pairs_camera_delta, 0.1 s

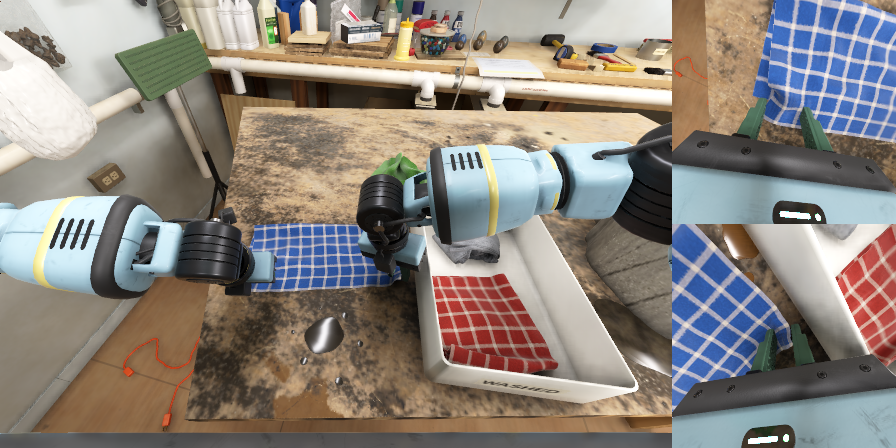R 131 102 532, 30 63 72, 83 19 -52, 22. L -163 108 522, -1 34 94, 100 -1 1, 48. Base. Head 0 47. Camera 482, 0 -68 -73

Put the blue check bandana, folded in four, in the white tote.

R: position x=+0 y=-9 z=-8 rotation rx=+0.0 ry=-0.7 rz=-0.4 | L: position x=+1 y=-5 z=-6 rotation rx=+0.2 ry=-0.2 rz=-0.2 | head pan=+0.0 tilt=+0.1
